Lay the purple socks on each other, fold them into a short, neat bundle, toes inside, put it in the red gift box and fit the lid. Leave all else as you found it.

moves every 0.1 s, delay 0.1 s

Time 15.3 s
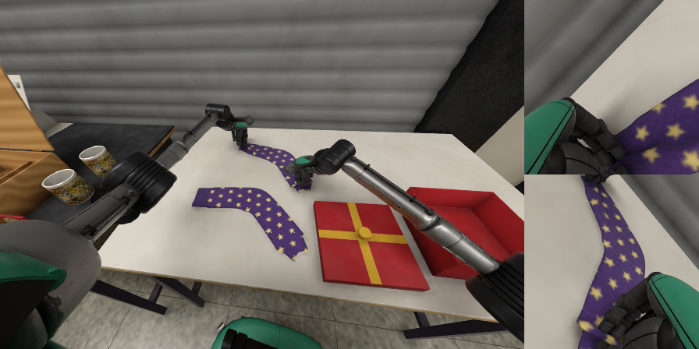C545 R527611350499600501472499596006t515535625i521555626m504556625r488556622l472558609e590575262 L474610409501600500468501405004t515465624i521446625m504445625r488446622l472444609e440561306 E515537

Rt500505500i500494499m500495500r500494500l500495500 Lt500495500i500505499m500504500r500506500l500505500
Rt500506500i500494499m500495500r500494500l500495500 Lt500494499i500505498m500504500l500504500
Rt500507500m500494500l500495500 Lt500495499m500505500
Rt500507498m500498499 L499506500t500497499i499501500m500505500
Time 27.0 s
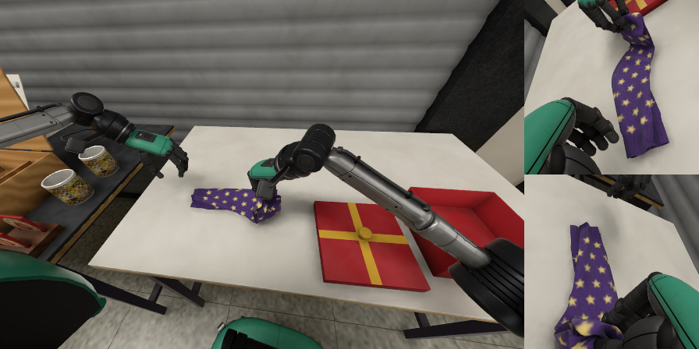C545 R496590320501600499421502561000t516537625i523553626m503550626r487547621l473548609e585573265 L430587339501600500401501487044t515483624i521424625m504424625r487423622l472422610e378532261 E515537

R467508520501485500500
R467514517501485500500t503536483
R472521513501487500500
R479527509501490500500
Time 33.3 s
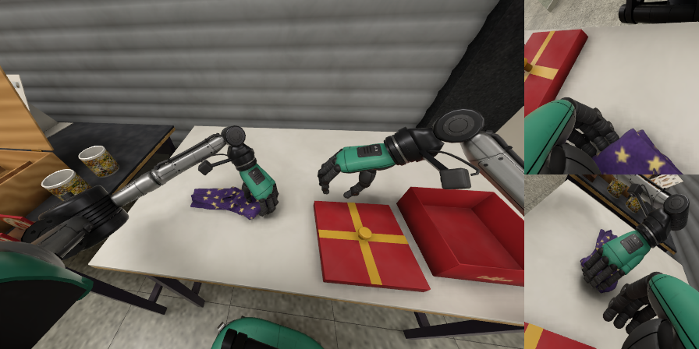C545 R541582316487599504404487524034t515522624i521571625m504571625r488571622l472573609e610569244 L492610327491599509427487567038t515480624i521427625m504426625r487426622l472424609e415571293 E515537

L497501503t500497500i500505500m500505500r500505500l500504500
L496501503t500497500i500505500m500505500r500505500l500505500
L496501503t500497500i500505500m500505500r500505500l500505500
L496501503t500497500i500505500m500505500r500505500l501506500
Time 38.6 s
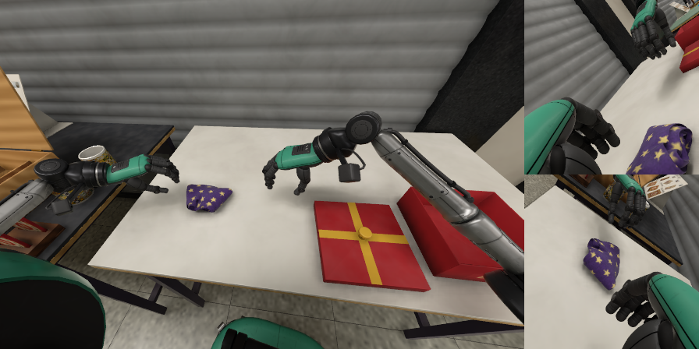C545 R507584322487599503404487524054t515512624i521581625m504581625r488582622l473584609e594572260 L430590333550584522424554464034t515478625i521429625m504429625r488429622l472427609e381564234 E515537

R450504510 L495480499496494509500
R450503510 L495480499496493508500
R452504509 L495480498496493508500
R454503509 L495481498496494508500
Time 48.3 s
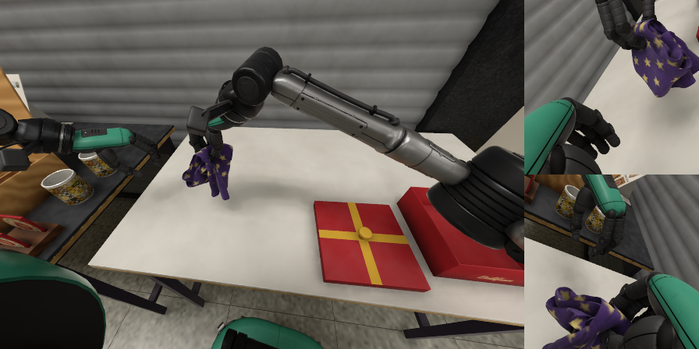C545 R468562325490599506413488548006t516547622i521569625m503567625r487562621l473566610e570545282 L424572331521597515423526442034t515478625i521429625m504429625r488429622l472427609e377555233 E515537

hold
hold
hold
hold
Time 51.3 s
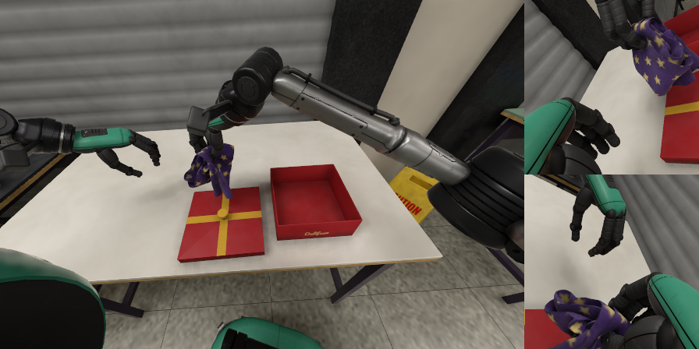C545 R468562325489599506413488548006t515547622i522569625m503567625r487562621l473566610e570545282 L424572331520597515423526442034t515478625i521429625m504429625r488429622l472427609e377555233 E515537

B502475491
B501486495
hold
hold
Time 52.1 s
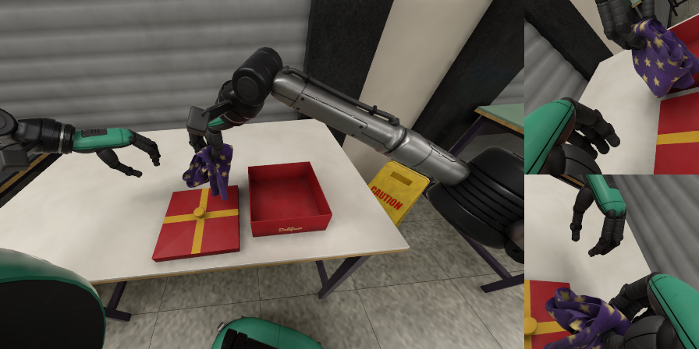C545 R468562325490599506413488548006t515547622i522569625m503567625r487562621l473566610e570545282 L424572331521597515423526442034t515478625i521429625m504429625r488429622l472427609e378555233 E515537

hold
hold
hold
hold
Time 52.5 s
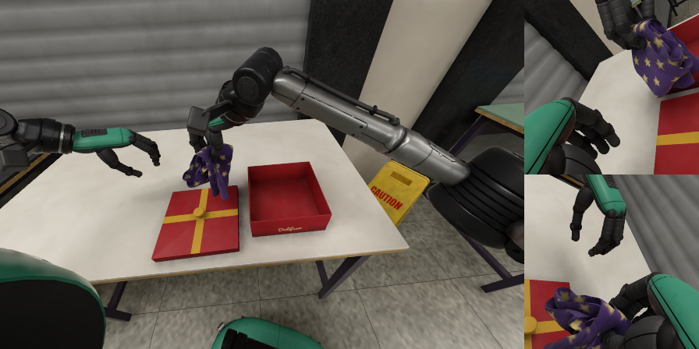C545 R468562325490599506413488548006t515547622i522569625m503567625r487562621l473566610e570545282 L424572331521597515423526442034t515478625i521429625m504429625r488429622l472427609e378555233 E515537

hold
hold
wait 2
R500500500500499500500
R502504500500495500500
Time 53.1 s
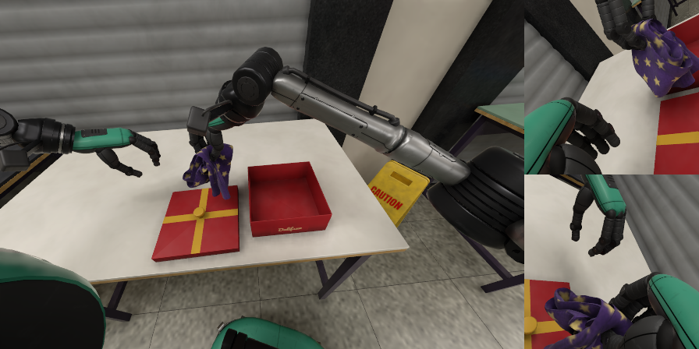C545 R468562325490599506413488548006t515547622i522569625m503567625r487562621l473566610e570545282 L424572331521597515423526442034t515478625i521429625m504429625r488429622l472427609e378555233 E515537

R504508501500491499500
R507512502499487498500
R508514502499484498500
R508515501499483498500
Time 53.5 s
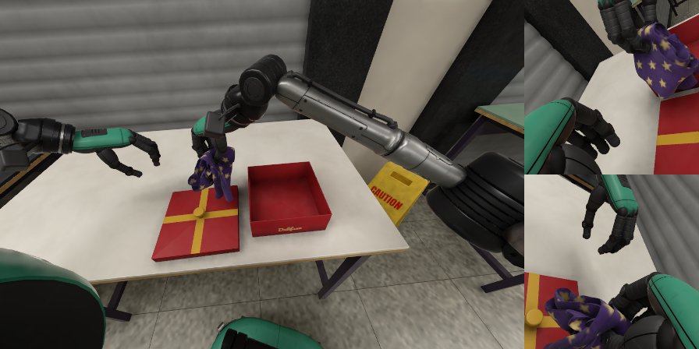C545 R470566325490599505407489536006t515547622i522569625m503567625r487562621l473566610e570547282 L424572331521597515423526442034t515478625i521429625m504429625r488429622l472427609e377555233 E515537

R509515501499483498500
R513517502499484498500
R520518503499486498500
R530517503499491499500
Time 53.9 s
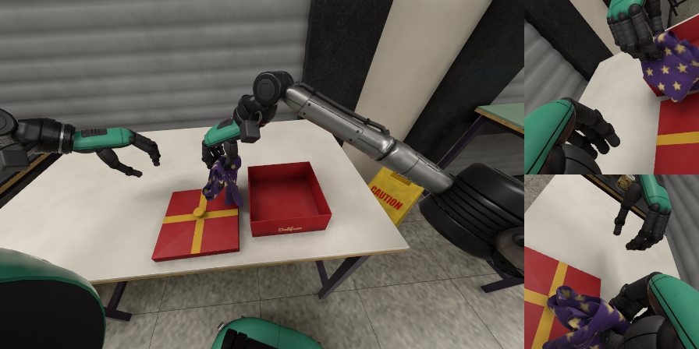C545 R474572326492600501401492511006t516547622i521569625m503567625r487562621l473566610e570551281 L424572331521597515423526442034t515478625i521429625m504429625r488429622l472427609e378555233 E515537

R538515503
R542516502
R541517502
R539519503e525507487
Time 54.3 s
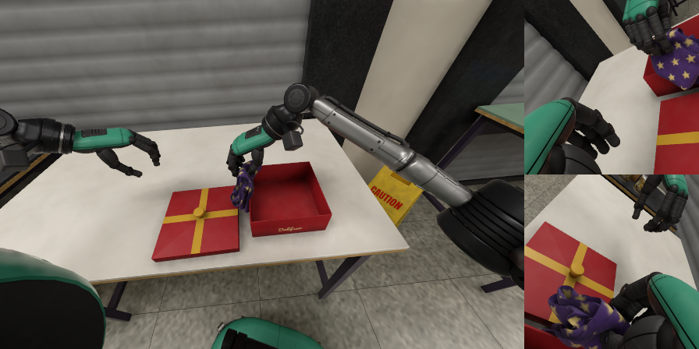C545 R489580328492600500400492503006t517547622i521569625m503567625r487562621l473566610e579556277 L424572331521597515423526442034t515478625i521429625m504429625r488429622l472427609e377555233 E515537

R538521503500500499500
R538523503
R536524502
R530526502499500499500
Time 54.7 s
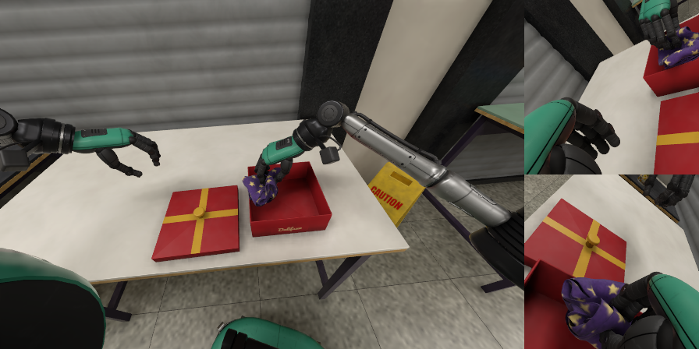C545 R505589329493600501400493504006t517547622i521569625m503567625r487562621l473566610e589560271 L424572331521597515423526442034t515478625i521429625m504429625r488429622l472427609e378555233 E515537

R523528501
R516526501
R512522500
R509516500
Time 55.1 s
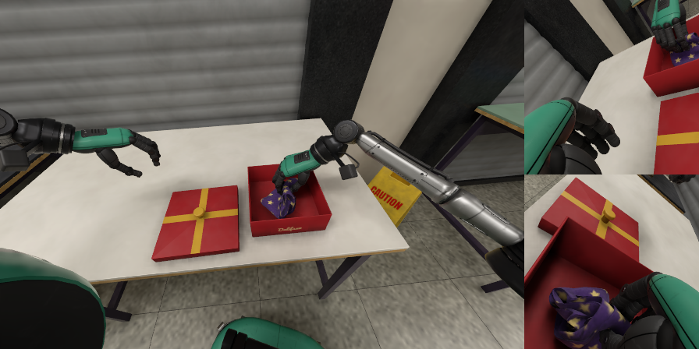C545 R516600331493600500400493504006t517547622i521569625m503567625r487562621l473566610e593564266 L424572331521597515423526442034t515478625i521429625m504429625r488429622l472427609e377555233 E515537

R507512500
hold
R501502500
hold
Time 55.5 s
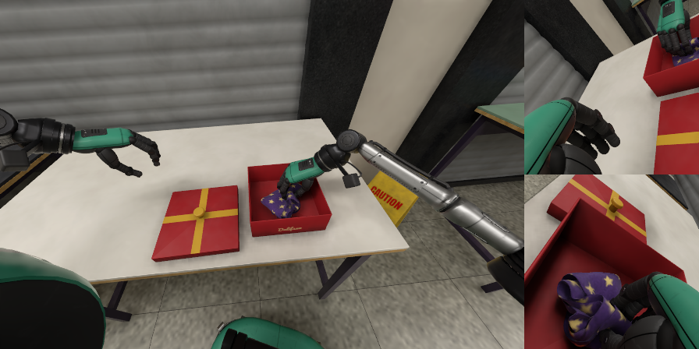C545 R519605331493600500400493504006t517547622i521569625m503567625r487562621l473566610e594566264 L424572331521597515423526442034t515478625i521429625m504429625r488429622l472427609e377555233 E515537

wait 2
Rt502518490i499488497m501493497r501500500l500501500
Rt500500498i499495499m501499499r500506501l500505500
R500499500t499479502i500504501m501506500r500511501l500510500
R500497500t498472503i500507501m500509501r500511501l500510500
R500495500t499473502i500508501m500509501r500509500
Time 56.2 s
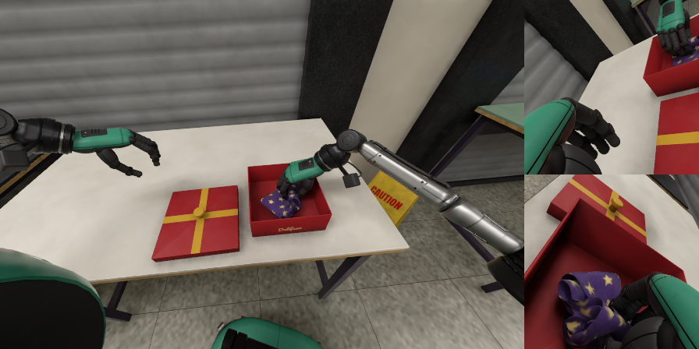C545 R519605331493600500400493504020t516536623i521570625m504570625r487570622l473574610e594566264 L424572331521597515423526442034t515478625i521429625m504429625r488429622l472427609e377555233 E515537

R500494500t499485500m500504500
R500488500t500496500i500501500r500502500
R500480500t500501500
R499472500e503487504
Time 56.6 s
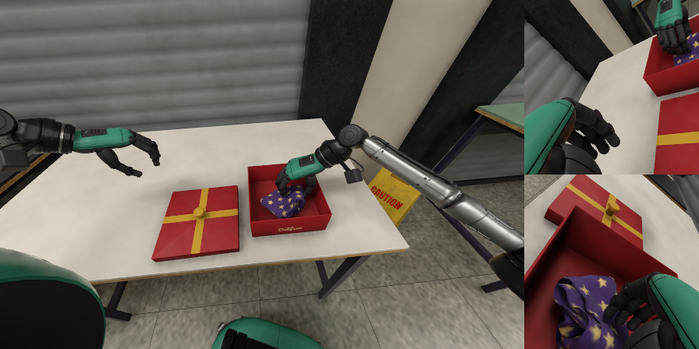C545 R519601331493600500400493504045t515516624i521576626m504576625r487576622l473578610e594565265 L424572331521597515423526442034t515478625i521429625m504429625r488429622l472427609e377555233 E515537

R498465500e503484506
R494461500e499483508
R486461498500499500500e494485511
R470474495500498500500e487489514
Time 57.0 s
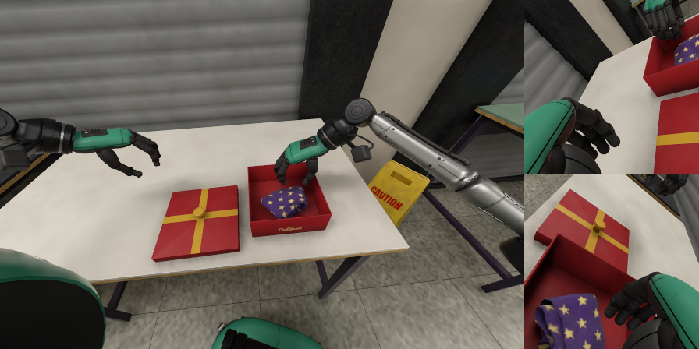C545 R517586331493600500400493504043t515517624i521576625m504576625r488576622l473578610e595559267 L424572331521597515423526442034t515478625i521429625m504429625r488429622l472427609e377555233 E515537

R457491492500497499500
R451499492500496498500
R451500492500496499500
R451500491501497499500
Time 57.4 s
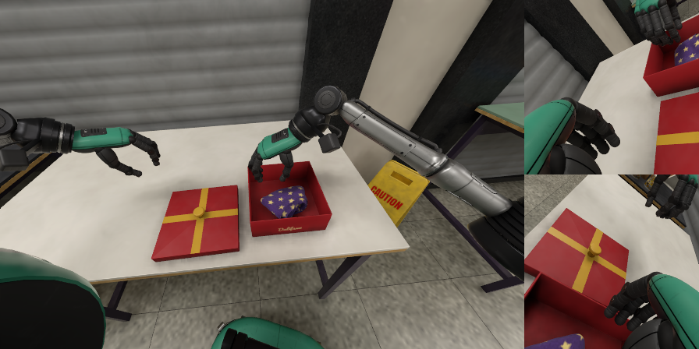C545 R499582327496600499400496498043t515517624i521576625m504576625r488576622l473578610e586556274 L424572331521597515423526442034t515478625i521429625m504429625r488429622l472427609e377555233 E515537

R451499491501497499500
R451500491501497499500
R452501491500497499500e466493510
R455507491501497499500e468493508
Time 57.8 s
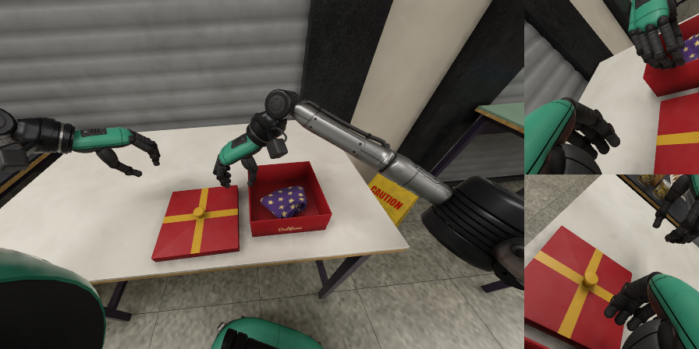C545 R478582322498600500400498494043t515517624i521576625m504576625r488576622l473578610e572555279 L424572331521597515423526442034t515478625i521429625m504429625r488429622l472427609e377555233 E515537

R459512492501497499500e472489507
R465516494501497500500e477486506
R471516496501498500500e480485505
R477514496501498500500e482488503
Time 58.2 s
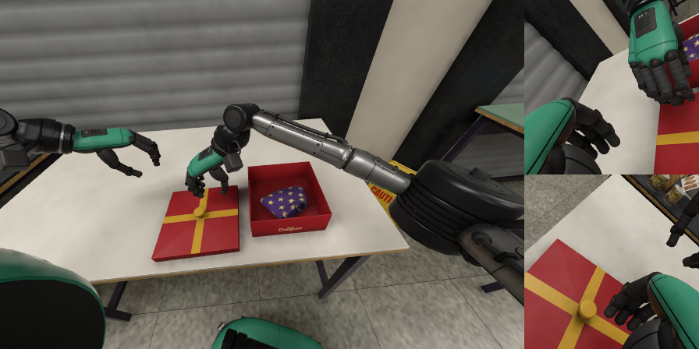C545 R461588319500600500401500489043t515518624i521576625m504576625r488576622l473578610e559550283 L424572331521597515423526442034t515478625i521429625m504429625r488429622l472427609e378555233 E515537

R481511496e485492502
R485508497500499500500e488493501
R490506498e490495501
R495503500e495497500
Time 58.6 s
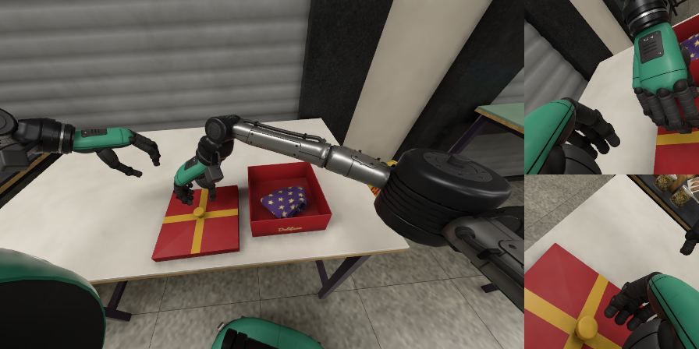C545 R453592317500600500401500487043t515518624i521576625m504576625r488576622l473578610e552545283 L424572331521597515423526442034t515478625i521429625m504429625r488429622l472427609e378555233 E515537

hold
hold
hold
hold
R496504494500499500500
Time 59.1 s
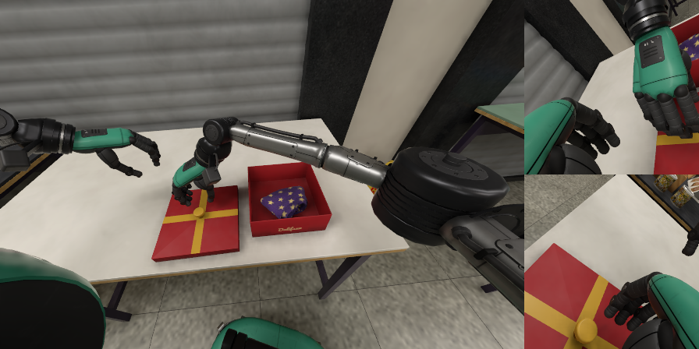C545 R453593317500600500401500487043t515518624i521576625m504576625r488576622l473578610e550545283 L424572331521597515423526442034t515478625i521429625m504429625r488429622l472427609e377555233 E515537

R493509489500497500500
R494515490
R497519495
R500519498
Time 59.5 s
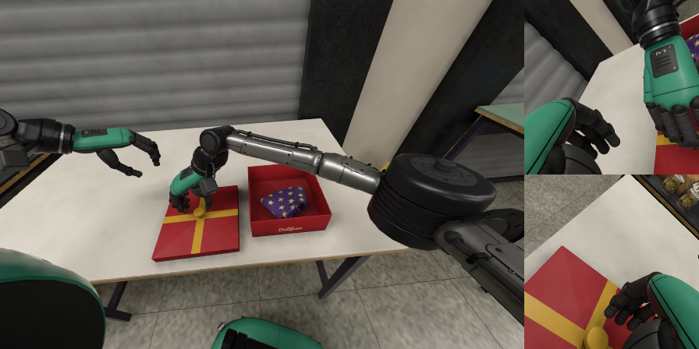C545 R450598314500600500401500484043t515518624i521576625m504576625r488576622l473578610e550547283 L424572331521597515423526442034t515478625i521429625m504429625r488429622l472427609e378555233 E515537

R500516500
R500511500
R500507499
R501504499
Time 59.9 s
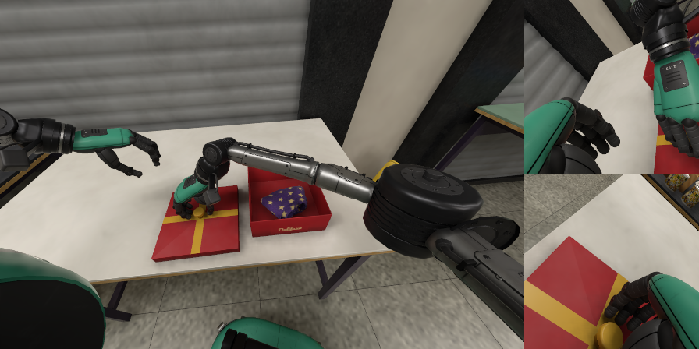C545 R450604314500600500401500485043t515518624i521576625m504576625r488576622l473578610e549551282 L424572331521597515423526442034t515478625i521429625m504429625r488429622l472427609e377555233 E515537

hold
hold
Rt500503500i500497500m500497500r500497500l500499500
Rt500505500i500495500m500495500r500495500l500497500
Rt500505500i500495500m500495500r500495500
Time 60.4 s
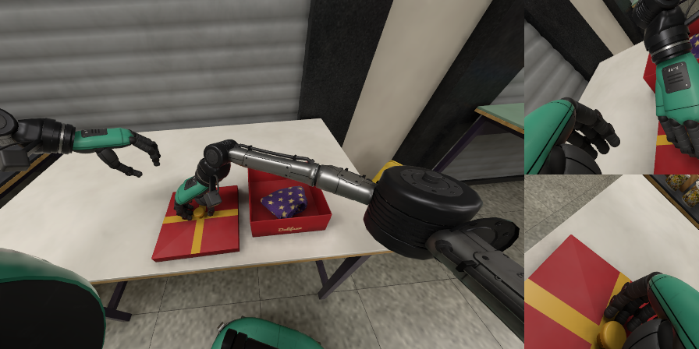C545 R450605314500600500401500485041t515519624i521574625m504574625r488575622l473577610e549551282 L424572331521597515423526442034t515478625i521429625m504429625r488429622l472427609e377555233 E515537

Rt500504500i500495500m500495500r500495500l500497500
Rt500504500i500495500m500495500r500495500l500496500
Rt500504500i500494500m500495500r500495500
R500500500t500504500i500494500m500495500r500495500l500496500
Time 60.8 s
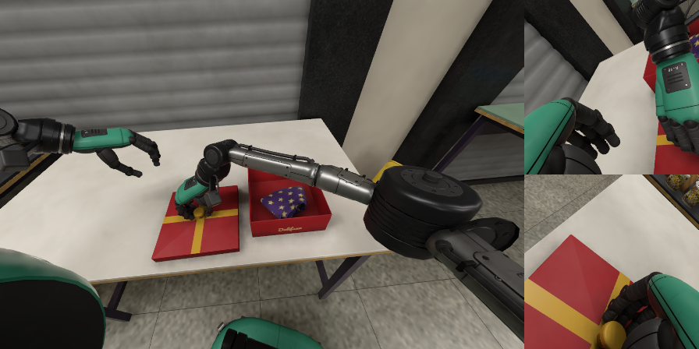C545 R450605314500600500401500485029t515524624i521568626m504568625r488568622l473573610e549551282 L424572331521597515423526442034t515478625i521429625m504429625r488429622l472427609e377555233 E515537

Rt500504500i500494500m500495500r500495500l500495500
Rt500504500i500494500m500495500r500495500l500495500
R500500500t500504500i500494500m500495500r500495500l500495500
Rt500499500i500493500m500495500r500495500l500494500
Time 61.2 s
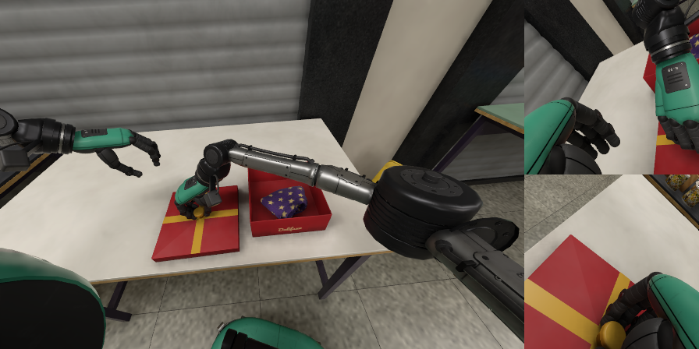C545 R450604314500600500401500485018t515528625i521562626m504561625r488562622l472567610e549551282 L424572331521597515423526442034t515478625i521429625m504429625r488429622l472427609e377555233 E515537

Rt500499500i500498499m500495500r500495500l500494500
Rm500495500r500494500l500494500
Rm500495500r500494500l500494500
Rt500506499i500496499m500500499l500493500
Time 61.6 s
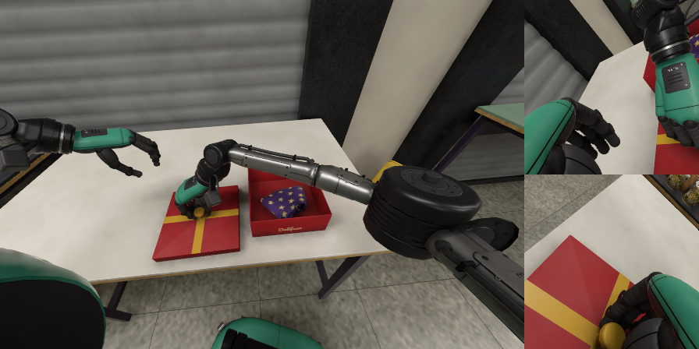C545 R450605314500600500401500485017t515526625i521559625m504557626r487555622l472559610e549551282 L424572331521597515423526442034t515478625i521429625m504429625r488429622l472427609e378555233 E515537

Rt500511498i500493499m500499499
Rt501515496i500492498m500498498
Rt501512497i499494498
R500499500t500509498
R500492500t500508498
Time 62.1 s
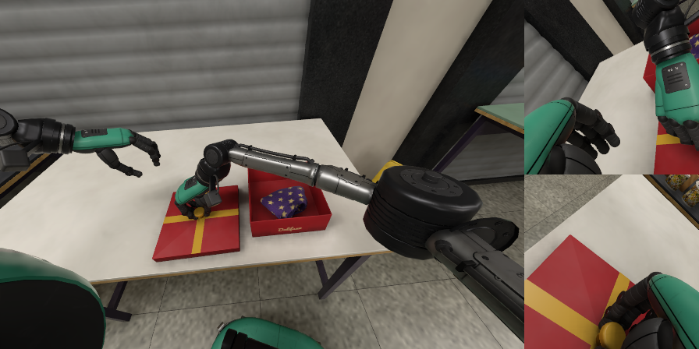C545 R450605314500600500401500485014t515529624i521558625m504557625r488552622l472553610e549551282 L424572331521597515423526442034t515478625i521429625m504429625r488429622l472427609e377555233 E515537

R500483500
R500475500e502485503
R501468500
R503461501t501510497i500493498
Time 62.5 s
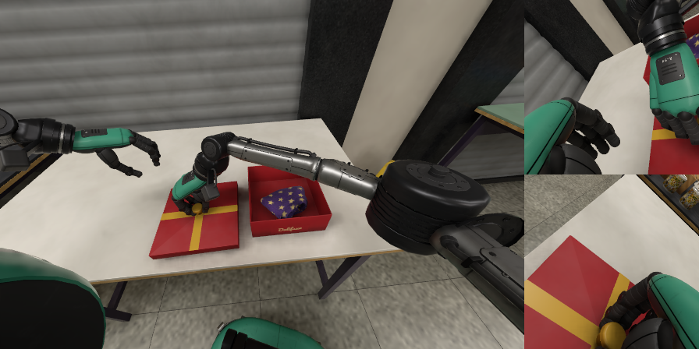C545 R450599314500600500401500484014t515528624i521558625m504557625r488552622l472553610e550548283 L424572331521597515423526442034t515478625i521429625m504429625r488429622l472427609e378555233 E515537

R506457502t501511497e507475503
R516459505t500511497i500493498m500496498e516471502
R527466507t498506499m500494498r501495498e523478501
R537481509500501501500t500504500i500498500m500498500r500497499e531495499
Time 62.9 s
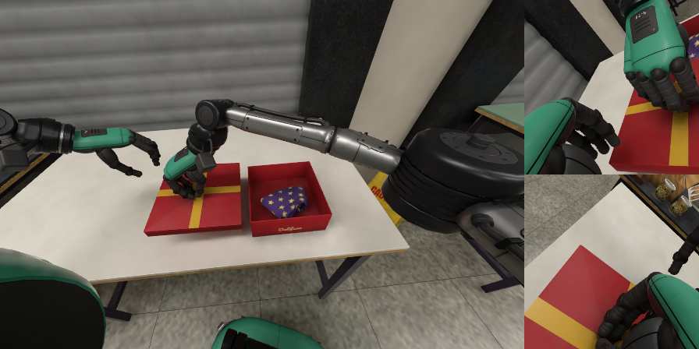C545 R454582315500600500401500484001t516537622i521552624m504555624r487553622l472553610e553538284 L424572331521597515423526442034t515478625i521429625m504429625r488429622l472427609e378555233 E515537

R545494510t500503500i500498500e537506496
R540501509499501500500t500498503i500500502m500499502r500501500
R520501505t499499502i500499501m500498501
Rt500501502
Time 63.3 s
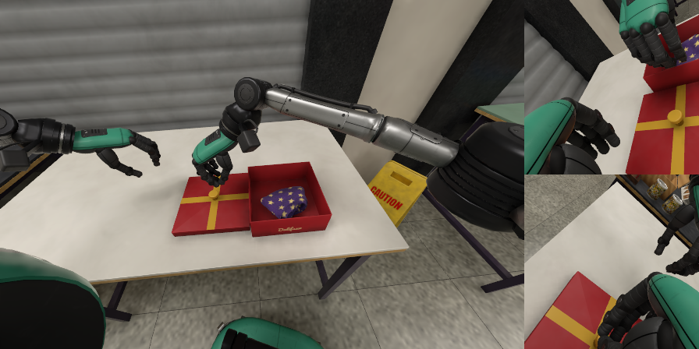C545 R471577319499600501401499486000t515539623i521551625m504553625r488550621l472553610e567538283 L424572331521597515423526442034t515478625i521429625m504429625r488429622l472427609e377555233 E515537

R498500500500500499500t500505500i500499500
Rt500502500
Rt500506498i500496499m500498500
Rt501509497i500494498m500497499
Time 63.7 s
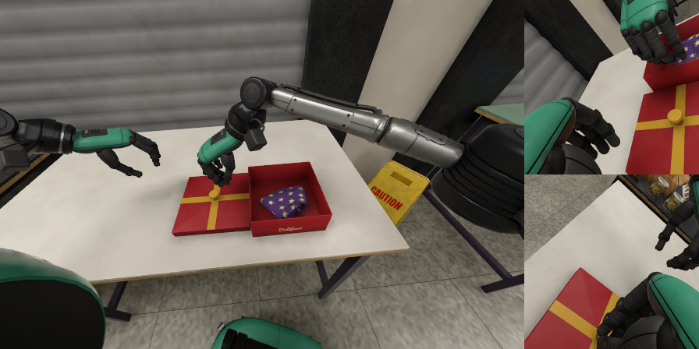C545 R472577320500600500401500486000t515540625i521552626m504551625r488551621l472553610e568538283 L424572331521597515423526442034t515478625i521429625m504429625r488429622l472427609e378555233 E515537

R496502503t501505498i500499499m500502500r499504501l500503500
R490507507t500491500i500511501m500509500r499512501l499512501
R486510510500501500500t500482500i501519500m500520501r500523501l500520500e483500502
R485510511t500477501i500522500m500520500r501518500l501519499e482495502
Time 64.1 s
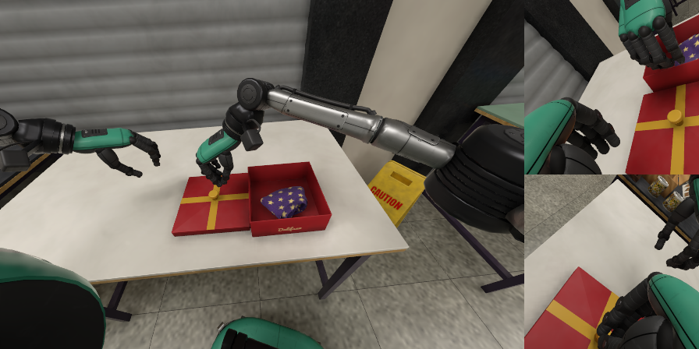C545 R470579321500600500401500486000t515541624i521553626m504553625r487555622l472557610e565538284 L424572331521597515423526442034t515478625i521429625m504429625r488429622l472427609e377555233 E515537

R485509511t500484500m500513500r501510499l501512499e480496502
R485510511501501500500m500509500r500506499l501506499
R485510511l500503500
R486511510500501500500m500503500
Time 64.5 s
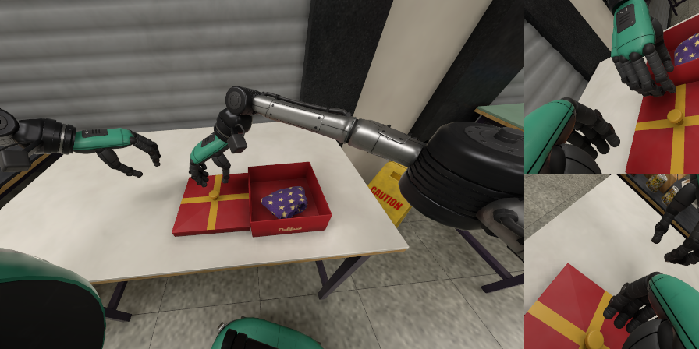C545 R463583326500600500401500487040t515519624i521575626m504573625r488574621l472577609e556538284 L424572331521597515423526442034t515478625i521429625m504429625r488429622l472427609e377555233 E515537

R489513508
R493515505
R496514503
R499511502
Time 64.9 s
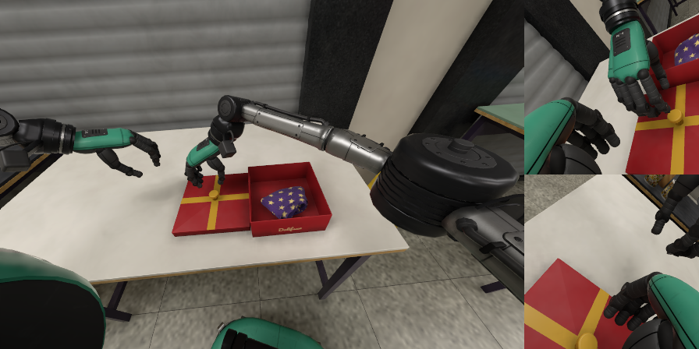C545 R458589329500600499401500488042t515518624i521575626m504576625r487577621l472578609e548541284 L424572331521597515423526442034t515478625i521429625m504429625r488429622l472427609e378555233 E515537

R500507500
hold
hold
R499511500501500499500
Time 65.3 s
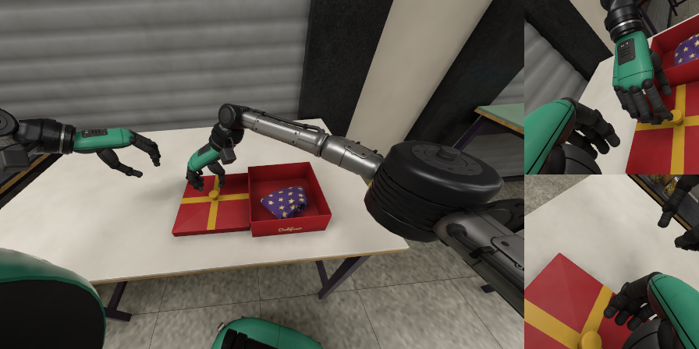C545 R457592329500600500401500488042t515518624i521575626m504576625r487577621l472578609e547543283 L424572331521597515423526442034t515478625i521429625m504429625r488429622l472427609e378555233 E515537

R499522500
R499525499
R500522500e499507498
R501517499
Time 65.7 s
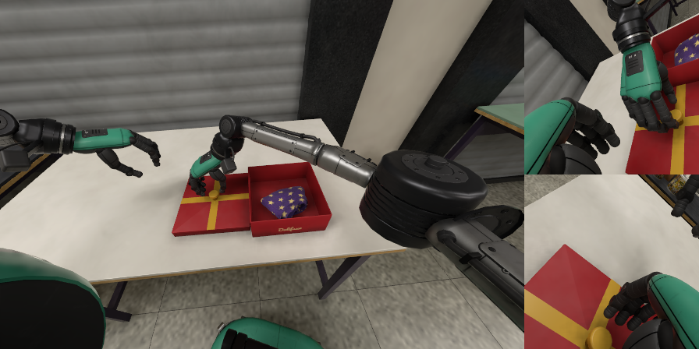C545 R457599330500600500401500488042t515518624i521575626m504576625r487577621l472578609e546546283 L424572331521597515423526442034t515478625i521429625m504429625r488429622l472427609e378555233 E515537

R501511500
R500506500
hold
hold
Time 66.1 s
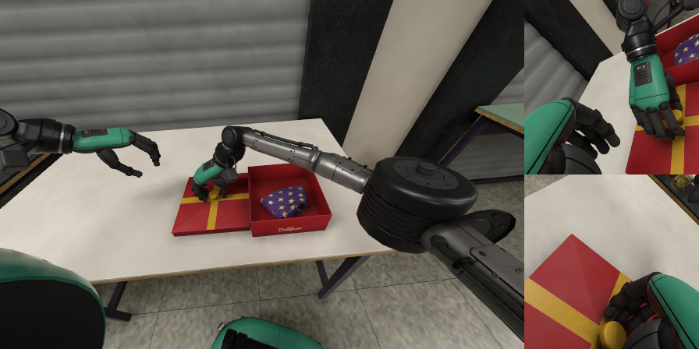C545 R457605329500600500401500488042t515518624i521575626m504576625r487577621l472578609e545548282 L424572331521597515423526442034t515478625i521429625m504429625r488429622l472427609e377555233 E515537

Rt500503500i500497500m500497500r500497500l500498500
Rt500505500i500495500m500495500r500495500l500496500
Rt500505500i500494500m500495500l500496500
Rt500504500i500494500m500495500r500495500l500496500
Rt500504500i500494500m500495500r500495500l500495500
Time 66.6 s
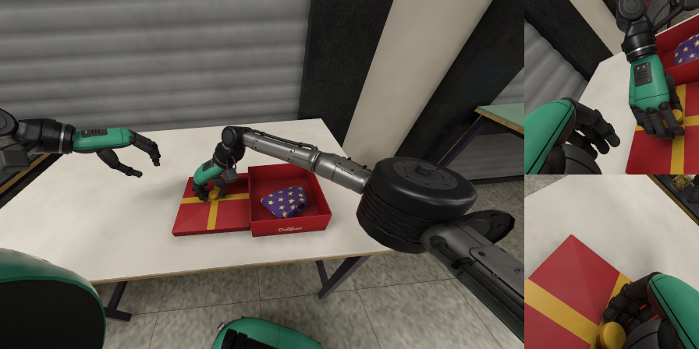C545 R457605329500600500401500488034t515522624i521572626m504571625r487572621l472575609e545548282 L424572331521597515423526442034t515478625i521429625m504429625r488429622l472427609e378555233 E515537

Ri500494500m500495500r500495500l500495500
Rt500503500i500493499m500495500r500495500l500495500
Rt500504500i500493499m500495500r500495500l500495500
Ri500493500m500495500r500495500l500494500
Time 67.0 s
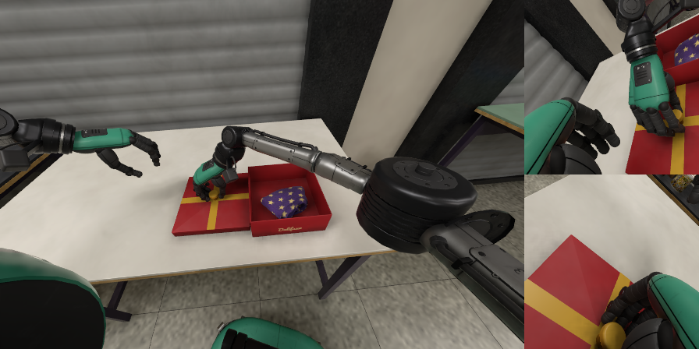C545 R457605329500600500401500488024t515526624i521565626m504565625r488566621l472569609e545548282 L424572331521597515423526442034t515478625i521429625m504429625r488429622l472427609e378555233 E515537

Rt500504500m500495500r500495500l500494500
Rt500499500i499495500m500495500r500495500l500494500
Ri499492499m500495500r500495500l500494500
Ri500497499m500494500r500495500l501494500
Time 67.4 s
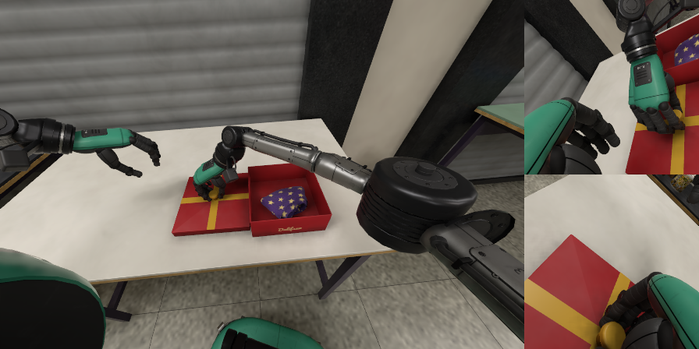C545 R457605330500600500401500488017t515528625i521560626m504559626r487560621l472562609e545548282 L424572331521597515423526442034t515478625i521429625m504429625r488429622l472427609e377555233 E515537

Rt500505499i500498499m500500499r500494500l501494500
Rt501511498i500497499m500501499r500495500
Rt501515497i500495499m500500499
R500499500i499494498m500498499
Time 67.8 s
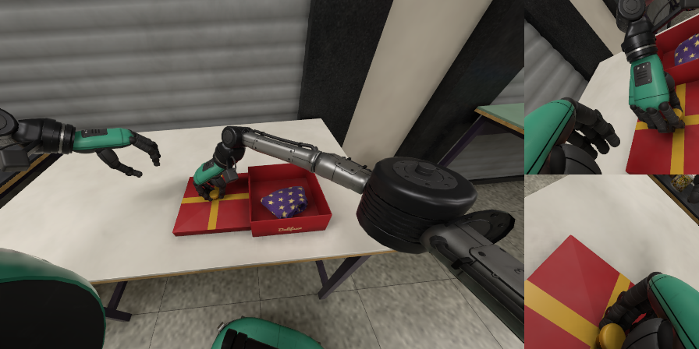C545 R457605330500600500401500488016t515527624i521558626m504557625r487553622l473554610e545548282 L424572331521597515423526442034t515478625i521429625m504429625r488429622l472427609e377555233 E515537

R498492500i499493497
R497483500t500510498
R496473500t500507498i500494498
R496465500
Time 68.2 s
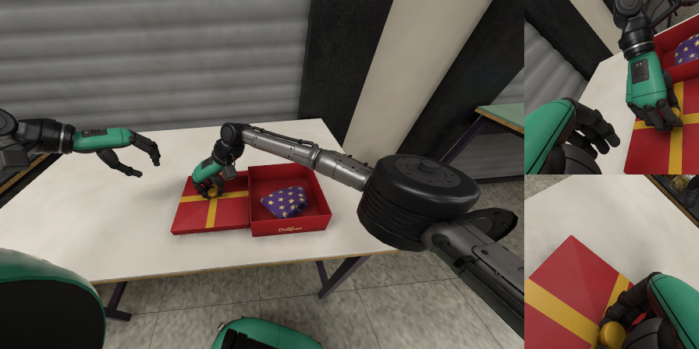C545 R457601329500600500401500488014t515530624i521559626m504558625r487552621l473554609e545546283 L424572331521597515423526442034t515478625i521429625m504429625r488429622l472427609e378555233 E515537

R496457500t501508498i500493498
R499453500499501501500t501510498e502476502
R514460500t501511498i499492498m501497499
R532473499t501511497
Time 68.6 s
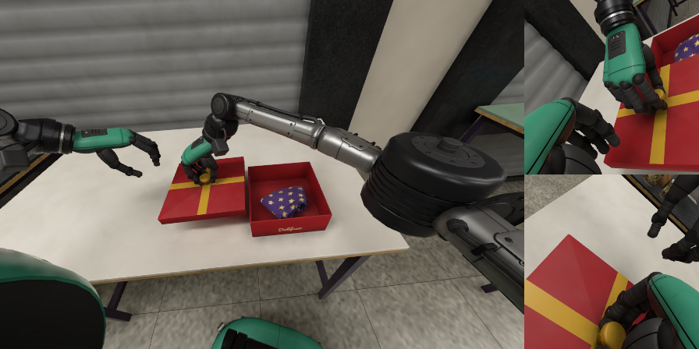C545 R455584329500600500401500489014t515529624i522559626m504558625r487552621l473554609e545538284 L424572331521597515423526442034t515478625i521429625m504429625r488429622l472427609e378555233 E515537

R546486499
R552495499m500496498e549499497
R554501498e548501494
R553502498499501499500e544503491
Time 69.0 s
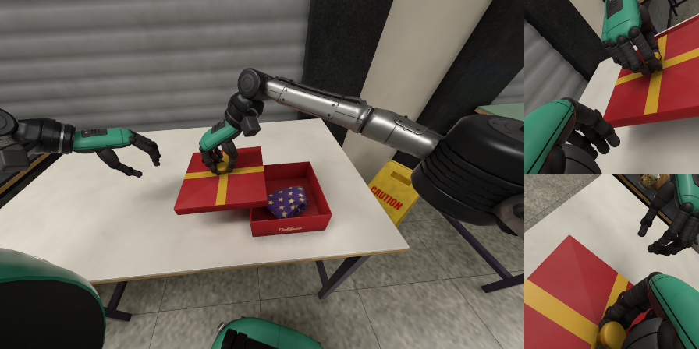C545 R472577330500600501401500489014t515530624i521559626m504558625r487552621l473554609e563535284 L424572331521597515423526442034t515478625i521429625m504429625r488429622l472427609e377555233 E515537

R550502498e539504489
R547502498e535503488
R542503498e530504488
R536505499e525504489
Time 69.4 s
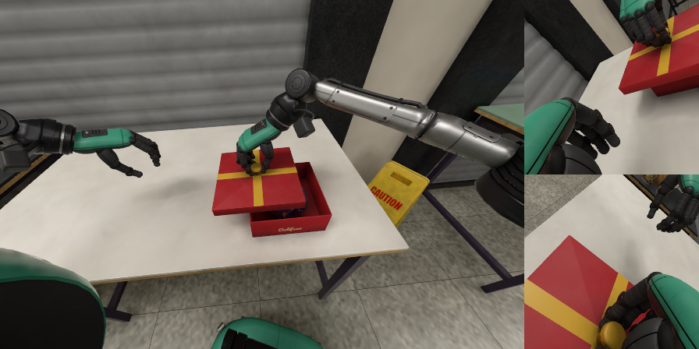C545 R494578330500600500400500490014t515530624i521559626m504558625r487552621l473554609e581537280 L424573331521597515423526442034t515478625i521429625m504429625r488429622l472427609e378555233 E515537

R529506499e519504491
R524505499e515504492
R518504499e511502493
R513503499
